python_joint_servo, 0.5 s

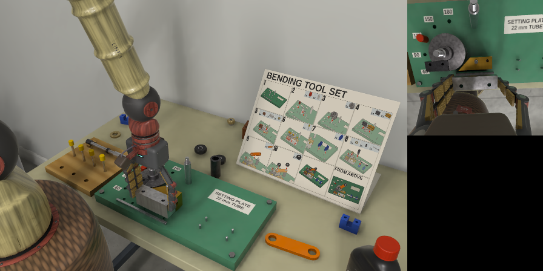R joints 1 -6 48 120 0 17 -18, 355 -5 84, 0 0 -100, 29 -96 0, 104. Torso joints 274. Base. Camera -3 -655 754, 53 65 -55, 76 -65 -3
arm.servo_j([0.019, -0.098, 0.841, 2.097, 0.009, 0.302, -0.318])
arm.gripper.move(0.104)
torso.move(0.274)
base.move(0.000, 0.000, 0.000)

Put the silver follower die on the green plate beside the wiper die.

arm.servo_j([0.022, -0.099, 0.841, 2.099, 0.009, 0.301, -0.321])
arm.gripper.move(0.094)
